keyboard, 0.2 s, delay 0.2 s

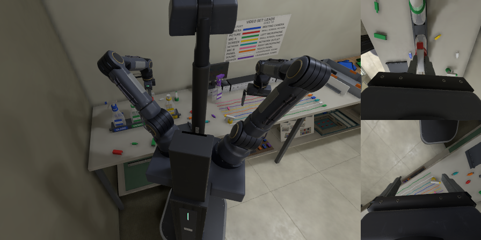R 385 651 798, 0 100 0, -97 0 24, 110. L -227 733 1032, -1 100 -1, -12 1 99, 17. Base. Camera 970, -2 69 73, 100 3 0

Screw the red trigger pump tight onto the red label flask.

L> z13
